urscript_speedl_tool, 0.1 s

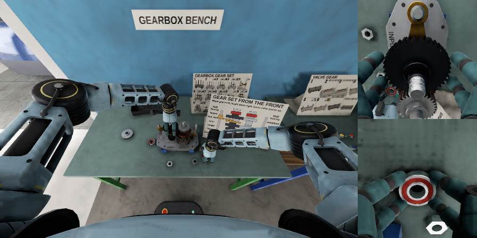R 166 714 273, 0 100 0, 0 0 -100, 25, tips 19 -20 129, 19 21 130, -19 20 130, -19 -20 130. L -43 534 373, 0 100 0, 0 0 100, 82, tips 19 49 131, 19 -49 131, -19 -49 131, -19 49 131. Base. Head 0 52. Camera 728, 0 78 62, 100 0 0

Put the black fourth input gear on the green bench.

speedl(in_tool([0.000, 0.000, 0.000, 0.00, 0.00, 0.00]), a=5) # right
rq_move(230) # right
set_thumb([0.005, -0.052, 0.023]) # right
set_index([-0.005, 0.090, 0.045]) # right
set_middle([-0.005, 0.090, 0.045]) # right
set_ring([-0.005, -0.093, 0.049]) # right
speedl(in_tool([0.000, 0.000, 0.000, 0.00, 0.00, 0.00]), a=5) # left
rq_move(96) # left
set_thumb([0.000, -0.065, 0.005]) # left
set_index([0.000, 0.057, 0.000]) # left
set_middle([0.000, 0.057, 0.000]) # left
set_ring([0.000, -0.057, 0.000]) # left
set_base([0.000, 0.000, 0.00])
set_head([0.00, 0.00])
